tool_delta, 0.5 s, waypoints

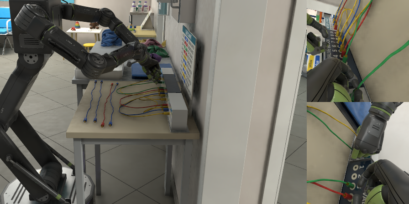R 20 505 1718, 44 89 -14, 29 1 96, 6, tips 17 32 106, 18 62 108, 7 44 74, -10 40 66, -21 39 59. L 45 563 1853, 58 81 2, -3 0 100, 0, tips 18 -38 107, 19 -55 109, 6 -45 63, -10 -43 56, -22 -42 51. Base. Camera 597, 1 34 94, 100 -3 0

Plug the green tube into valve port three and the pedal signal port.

R500500500t500500500i500500500m500500500r500500499l500500500 L502499498500500500507t500507501i499493499m500501511r500502509l501502506 B500500500
